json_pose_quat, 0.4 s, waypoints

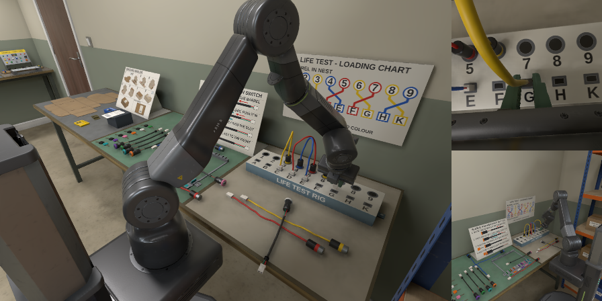R 595 -278 89, 52 3 -85, 0 -100 -3, 16. Base. Camera -144 -414 605, 65 56 -51, 65 -76 -2
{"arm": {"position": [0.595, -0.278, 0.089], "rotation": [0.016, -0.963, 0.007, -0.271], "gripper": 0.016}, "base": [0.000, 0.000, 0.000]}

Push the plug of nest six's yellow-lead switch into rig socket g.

{"arm": {"position": [0.595, -0.277, 0.085], "rotation": [0.014, -0.962, 0.001, -0.272], "gripper": 0.000}}
